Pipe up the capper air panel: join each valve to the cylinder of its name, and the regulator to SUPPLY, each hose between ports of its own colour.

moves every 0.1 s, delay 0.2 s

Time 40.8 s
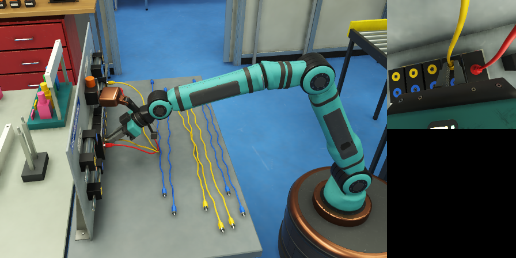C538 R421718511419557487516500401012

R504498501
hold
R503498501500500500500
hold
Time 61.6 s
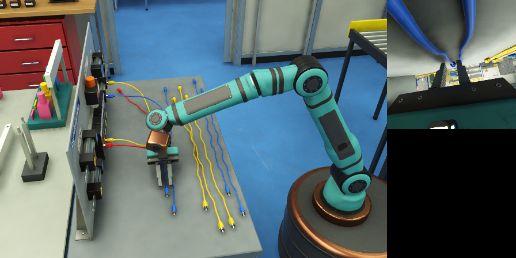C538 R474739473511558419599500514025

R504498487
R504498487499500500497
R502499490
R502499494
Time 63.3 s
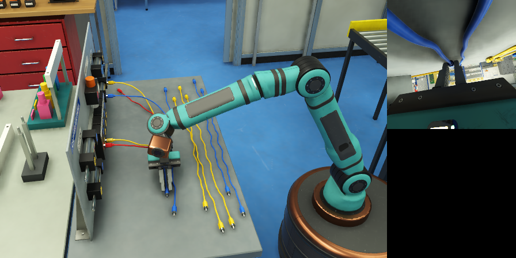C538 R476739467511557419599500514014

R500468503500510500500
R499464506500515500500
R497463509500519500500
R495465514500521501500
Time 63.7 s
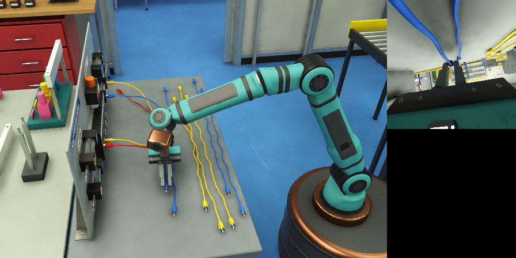C538 R475731468507557418600500508014

R493467517500522501500
R491470521500523501500
R490473523500523500500
R488474525500523501500
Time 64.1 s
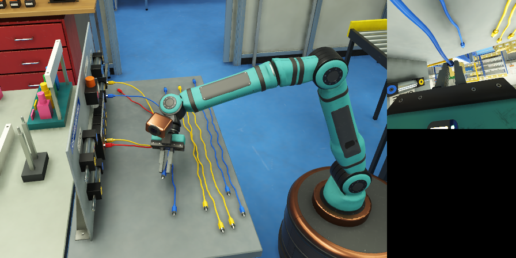C538 R474719472487557419599500484014

R487476526500523501500
R486479527500523501500
R485480528500523500500
R484482528500522500500
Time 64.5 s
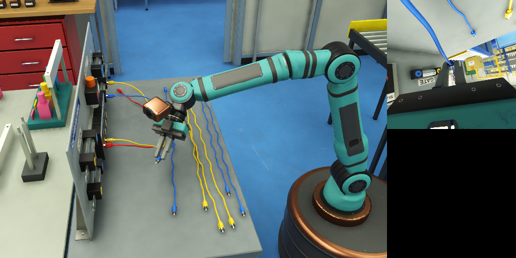C538 R469710480465557426590500457014

R483483528501522500500
R482485528501523501500
R481486528501523501500
R481488527501523501500
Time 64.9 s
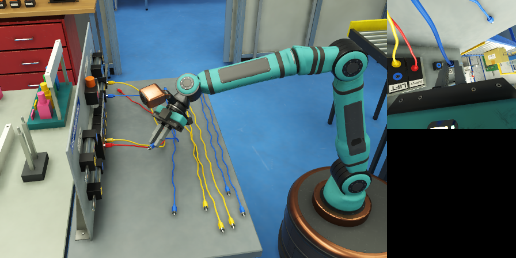C538 R463704490446557438575499434014

R480489527500523500500
R478490526500523500500
R476491525500523500500
R474493524501522501500
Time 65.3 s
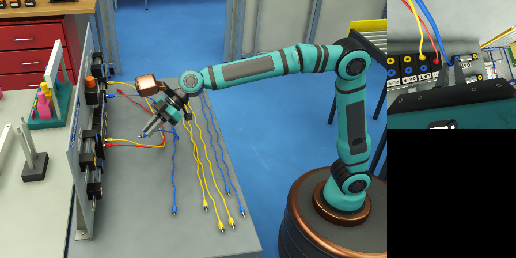C538 R456700499431558456554499416014

R471494522501521501500
R466498520501518501500
R462501517501514500500
R466504512500509500500
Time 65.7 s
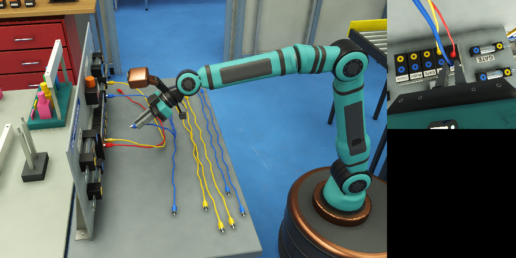C538 R447698508422557476529499404014

R474504507500505500500
R486501503
R494499501
R499499501
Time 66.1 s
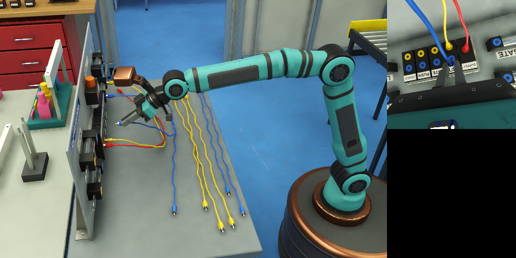C538 R435699512420558486516500401014

hold
hold
hold
hold
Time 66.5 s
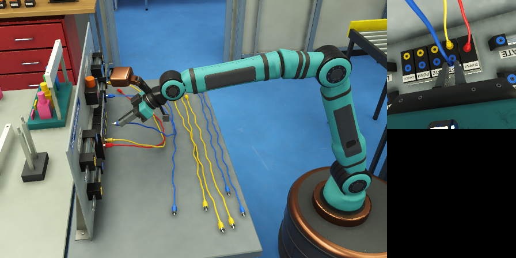C538 R433699512419558487516500401014

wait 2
R499501500
R496504500
R489510499
R484514498
R482514498
R483510498
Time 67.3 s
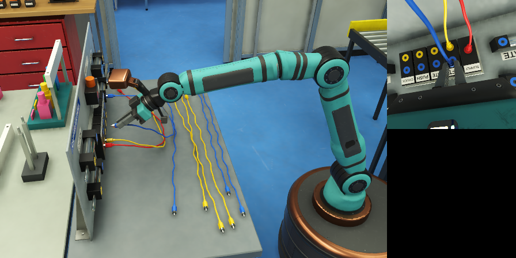C538 R430702512419558487516500401014

R486504498500500501500
R489500499
R490499499500500501500
R489499500500500501500
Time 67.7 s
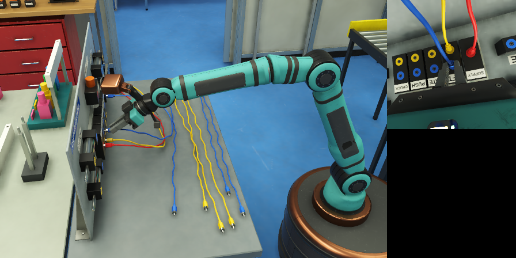C538 R424706511419557487516500401014

R487499499500500502500
R485500499500500503500
R486500499
R487500499499501504500
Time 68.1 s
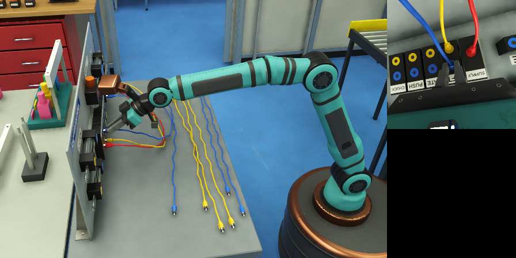C538 R422706511420558487517500401014

hold
hold
hold
R496499500500500503500
R503499501500500501500
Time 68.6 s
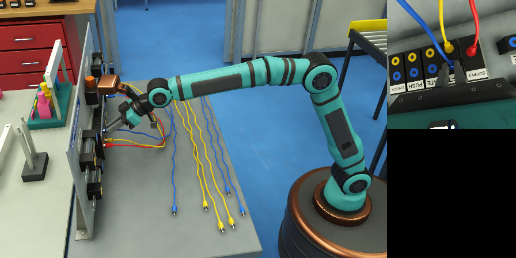C538 R422706511420558487516500401014

R504498501
hold
R503498501
hold
